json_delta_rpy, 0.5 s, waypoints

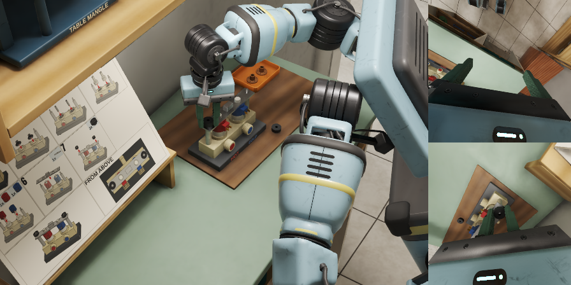R 609 -147 136, 0 0 -100, 91 42 0, 23. L 331 155 301, 0 0 -100, 0 100 0, 110. Base. Camera 320 846 1110, 19 -68 -71, -97 -26 -1

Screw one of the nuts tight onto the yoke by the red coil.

{"right": {"position": {"x": 0.2, "y": 0.1, "z": -0.6}, "rotation": {"roll": -0.6, "pitch": 0.3, "yaw": -64.1}, "grip": 0.17}, "left": {"position": {"x": -0.5, "y": -1.0, "z": 0.3}}, "base": {"forward": 0.2, "left": 0.4, "turn_left": 0.0}}
